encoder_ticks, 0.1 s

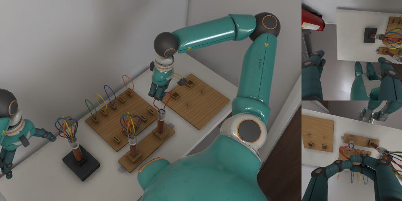R joints 121 88 -90 127 -67 85 139, 352 -245 283, 4 1 -100, -22 98 0, 0, tips 0 -6 128, 12 4 129, -12 2 129. L joints 113 71 -71 102 -67 102 -31, 430 209 352, 2 1 -100, 0 -100 -1, 126, tips 0 75 145, 12 -74 147, -12 -74 147. Torso joints 474. Base. Camera -105 275 1155, 42 -43 -80, -72 -70 0
3421,3054,1021,3497,1289,3010,3628,0,0,-6,128,12,4,129,-12,2,129,3330,2857,1236,3212,1287,3206,1696,126,0,75,145,12,-74,147,-12,-74,147,474,0,0,2048

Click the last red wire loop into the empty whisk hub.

3416,3050,1000,3501,1277,2992,3627,0,0,7,119,12,-8,122,-12,-9,122,3326,2854,1234,3208,1285,3204,1694,126,0,75,145,12,-74,147,-12,-74,147,475,0,0,2048
